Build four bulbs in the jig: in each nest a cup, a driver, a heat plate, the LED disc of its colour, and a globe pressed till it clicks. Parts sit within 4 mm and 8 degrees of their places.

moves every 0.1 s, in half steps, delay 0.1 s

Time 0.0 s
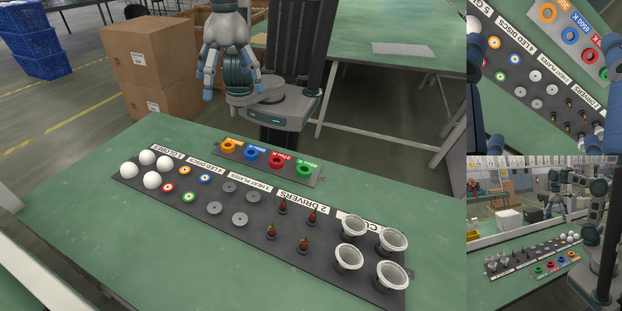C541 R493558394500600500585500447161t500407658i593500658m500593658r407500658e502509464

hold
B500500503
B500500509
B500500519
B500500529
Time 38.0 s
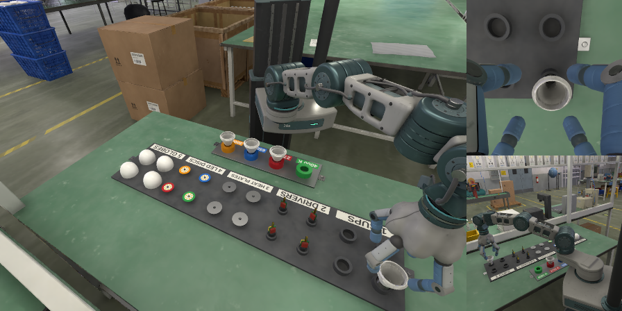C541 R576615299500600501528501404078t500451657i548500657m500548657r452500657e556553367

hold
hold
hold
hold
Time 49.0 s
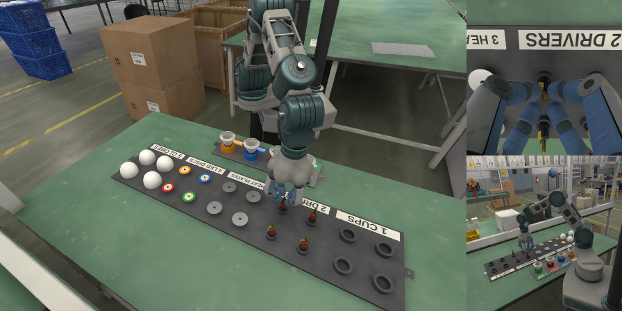C541 R530622348500600500528500404016t500483657i519500657m500518657r482500657e520522410

Rt500505500i496500500m500495500r504500500
Rt500505500i496500500m500495500r504500500
Rt500505500i496500500m500495500r504500500
Rt500505500i496500500m500495500r504500500
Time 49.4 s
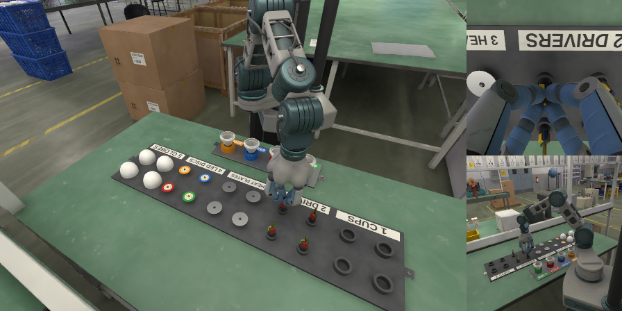C541 R529623348500600500528500404004t500489658i514500657m500512658r487500657e520522410

Rt500501499i495500500m500500499r505500500
Ri495500500m500500499r506500500
Ri494500499r507500499
Rt500502499i497500499m500497499r503500499
Rt500506497i492500495m500491496r507500495
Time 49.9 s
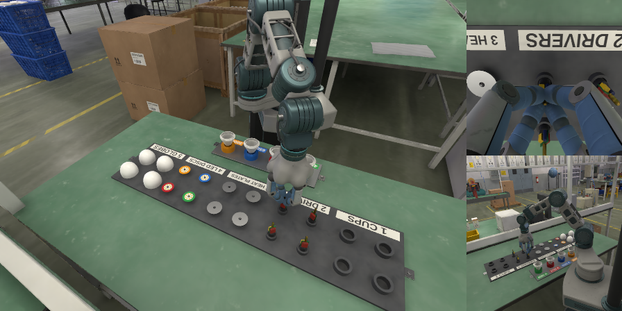C541 R529623348500600500528500404005t500490658i511500659m500513658r490500659e520522410

Rt500509496i486500492m500486493r513500492
Rt500510495i484500490m500484491r516500490
R500498500
R500484500
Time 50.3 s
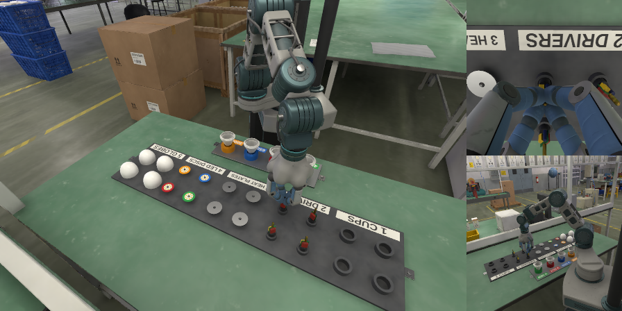C541 R529623348500600500528500404001t500491657i510500658m500511657r490500658e520522410

R498468501
R494450512
R485442528
R471446555
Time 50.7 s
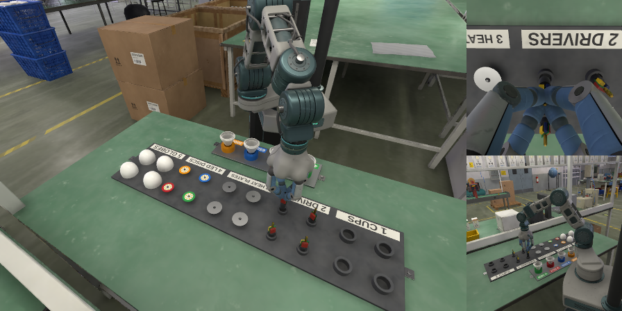C541 R529617349500600500528500404001t500491657i510500657m500511657r490500658e519520413

R457458578
R449468591
R449476593
R449480596
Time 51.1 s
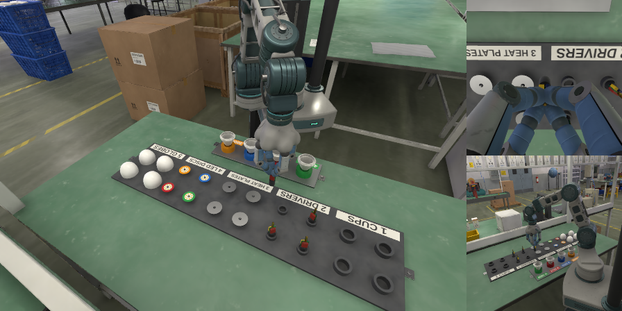C541 R519607366500600499528499404001t500491657i510500657m500511657r490500658e513512435

R449482596
R447484595
R449486593
R447488595
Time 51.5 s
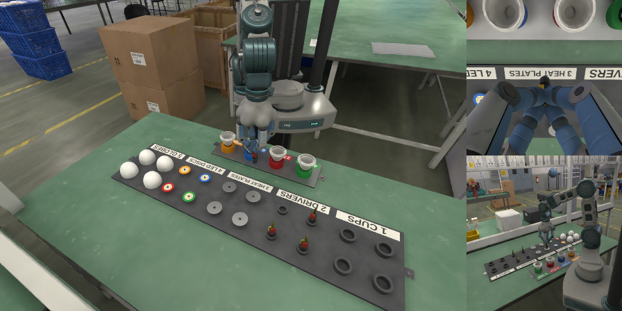C541 R510604384500600499528499404001t500491657i510500657m500511657r490500658e510509451

R449490596
R449494596
R447498595
R449504591
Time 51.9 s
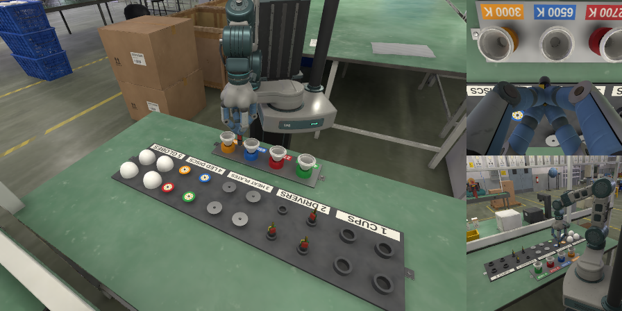C541 R499602404500600499528499404001t500491657i510500657m500511657r490500658e510509471

R454516583
R469536557
R483550532
R494554512
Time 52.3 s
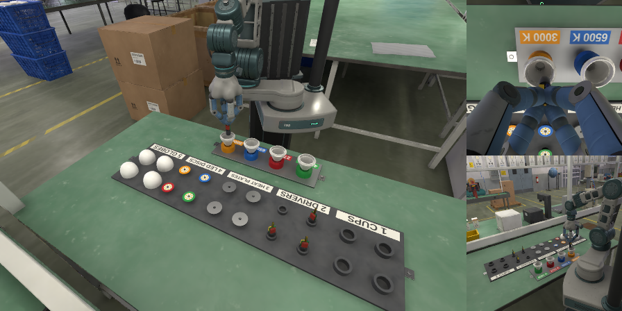C541 R489606421500600499528499404001t500491657i510500657m500511657r490500658e513509482

R498546504
R500526500
hold
R502500499
